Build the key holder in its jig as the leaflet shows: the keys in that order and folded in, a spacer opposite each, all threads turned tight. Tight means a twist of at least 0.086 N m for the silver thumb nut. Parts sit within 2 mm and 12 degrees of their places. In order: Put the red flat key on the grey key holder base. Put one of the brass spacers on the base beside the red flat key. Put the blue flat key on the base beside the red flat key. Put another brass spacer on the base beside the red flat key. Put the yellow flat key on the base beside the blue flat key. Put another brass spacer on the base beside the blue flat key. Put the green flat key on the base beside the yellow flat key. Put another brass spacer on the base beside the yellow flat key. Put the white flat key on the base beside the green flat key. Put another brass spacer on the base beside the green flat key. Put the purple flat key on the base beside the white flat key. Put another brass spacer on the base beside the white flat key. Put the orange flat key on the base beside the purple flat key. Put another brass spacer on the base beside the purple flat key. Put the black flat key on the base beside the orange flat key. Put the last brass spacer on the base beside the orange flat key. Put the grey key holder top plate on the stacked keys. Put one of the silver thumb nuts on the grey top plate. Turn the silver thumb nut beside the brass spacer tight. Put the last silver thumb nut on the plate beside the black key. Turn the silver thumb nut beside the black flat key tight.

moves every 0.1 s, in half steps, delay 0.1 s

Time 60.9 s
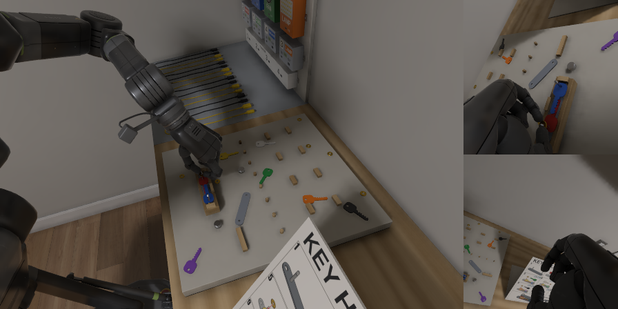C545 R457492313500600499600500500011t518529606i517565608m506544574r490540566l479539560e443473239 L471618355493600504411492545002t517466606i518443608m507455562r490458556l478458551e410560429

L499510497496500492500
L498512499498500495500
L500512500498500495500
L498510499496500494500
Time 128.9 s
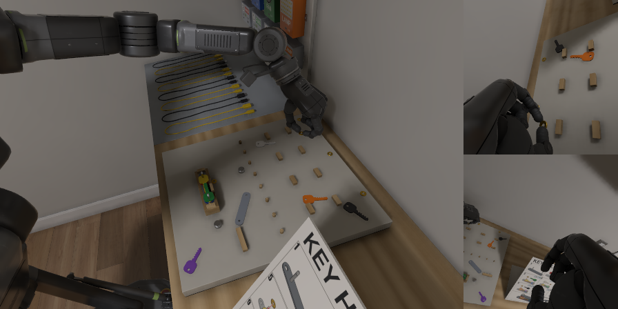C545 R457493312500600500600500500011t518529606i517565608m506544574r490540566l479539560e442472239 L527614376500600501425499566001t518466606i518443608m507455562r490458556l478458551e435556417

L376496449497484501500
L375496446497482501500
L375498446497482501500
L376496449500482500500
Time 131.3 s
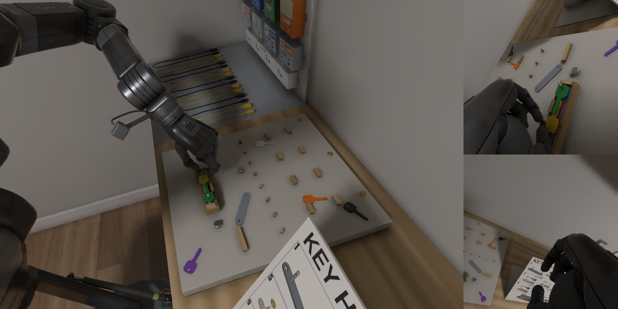C545 R457492313500600499600500500011t518529606i517565608m506544574r490540566l479539560e443472239 L471616355498600501411498545001t518466606i518443608m507455562r490458556l478458551e410553432

L501502496509500518500
L501502496509500518500
L501502498
L499502497
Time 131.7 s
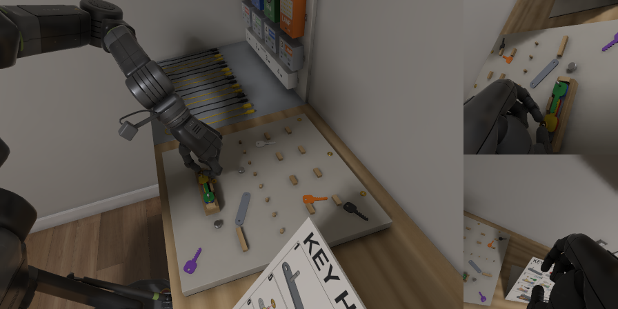C545 R457492312500600499600500500011t518529606i517565608m506544574r490540566l479539560e443472239 L471617355488599505411487544001t518466606i518443608m507455562r490458556l478458551e414555430

L498502499502500501500
L498502499501500498500
L498504499496500492500
L498504499493500485500
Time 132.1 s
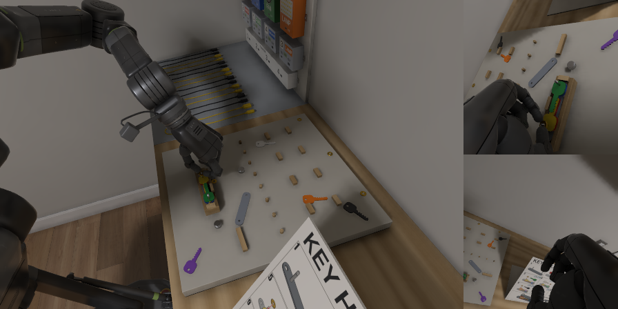C545 R457492312500600499600500500011t518529606i517565608m506544574r490540566l479539560e443472239 L471618355489599505411488544001t518466606i518443608m507455562r490458556l478458551e414555430

L498506499493500485500
L496508499494500487500
L498510499495500490500
L499508497496500492500
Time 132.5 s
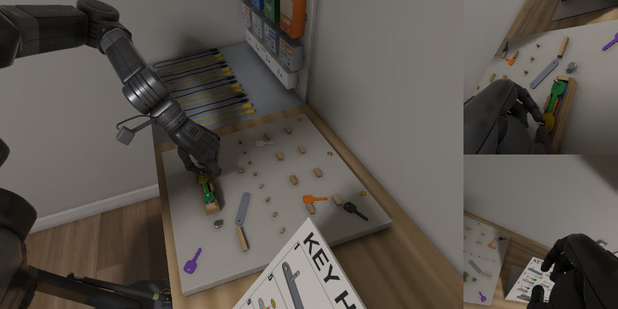C545 R457492313500600499600500500011t518529606i517565608m506544574r490540566l479539560e443472239 L471619355498600501411498545001t518466606i518443608m507455562r490458556l478458551e410555431

Lt499494497r500499499
hold
hold
Lt500496498i501505497
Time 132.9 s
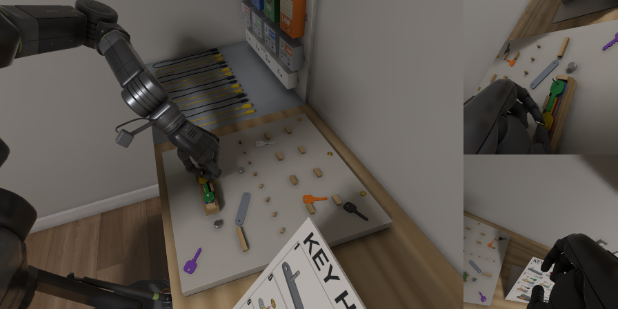C545 R457492313500600499600500500011t518529606i517565608m506544574r490540566l479539560e443472239 L471620355500600500411500545001t517466606i518443608m507455562r490457556l478458551e409555431

Lt500499499i500502499
Lt500501500i500499500
hold
Lt500503500i500498500
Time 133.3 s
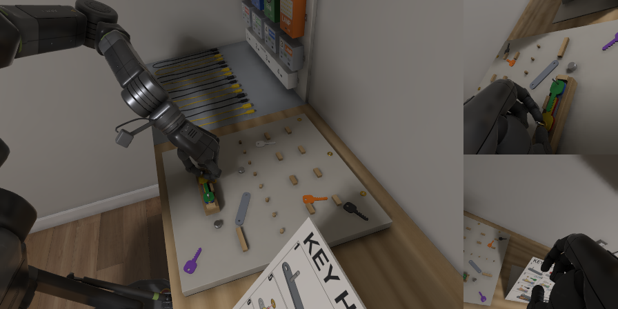C545 R457492312500600499600500500011t518529606i517565608m506544574r490540566l479539560e443472239 L471620355500600500411500545002t517466606i518443608m507455562r490457556l478458551e409555431

Lt500503500i499495500m500501504r500501502l500500502
Lt500502500m500501506r500502506l500501503
Lm500500506r500501504l501502506
Lm500500506r500503504l500501504
